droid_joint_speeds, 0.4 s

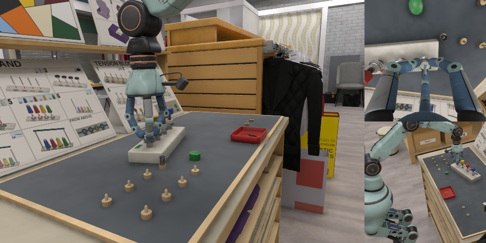R joints -5 37 73 -1 59 -66, 579 50 75, 0 0 -100, 32 95 0, 19, tips 0 -18 146, 15 8 146, -15 9 147. Torso joints 156. Base. Camera 228 502 221, 48 -85 -21, -87 -49 -4

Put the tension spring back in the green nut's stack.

[0.00, 0.00, 0.00, 0.00, 0.00, 0.00, 0.82, 0.000, -0.003, 0.000, 0.006, 0.003, 0.000, -0.005, 0.002, 0.000, 0.000, 0.000, 0.000, 0.000]
